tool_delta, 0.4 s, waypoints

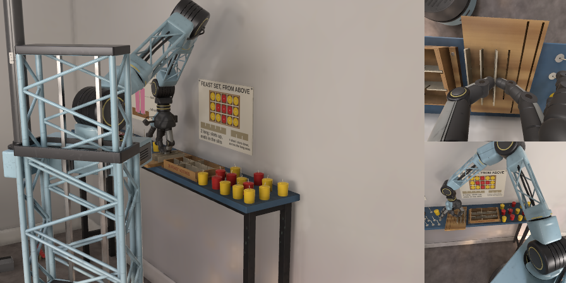R -208 565 2373, 1 100 0, -57 1 83, 0, tips 0 -12 175, 30 122 159, 0 9 177, -30 124 158. Camera 609, 0 22 98, 100 0 0

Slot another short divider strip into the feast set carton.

R500498483t500511495i500487510m500483492r500487510
